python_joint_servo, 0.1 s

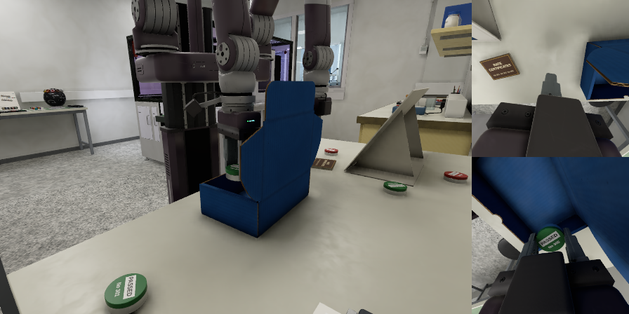R joints -2 41 40 86 -2 13 -78, 422 -175 115, 0 -1 -100, 99 -13 0, 52. L joints -10 35 42 96 -1 7 11, 375 132 126, -1 0 -100, -1 -100 0, 0. Torso joints 842. Base. Camera 809 -464 283, -77 57 -28, 59 80 -2
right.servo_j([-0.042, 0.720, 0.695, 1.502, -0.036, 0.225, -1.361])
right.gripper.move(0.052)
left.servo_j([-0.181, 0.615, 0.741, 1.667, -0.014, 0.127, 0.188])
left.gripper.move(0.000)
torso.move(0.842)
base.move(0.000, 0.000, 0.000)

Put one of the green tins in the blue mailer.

right.servo_j([-0.079, 0.875, 0.697, 1.384, 0.008, 0.177, -1.427])
right.gripper.move(0.042)
left.servo_j([-0.182, 0.615, 0.741, 1.667, -0.011, 0.127, 0.185])
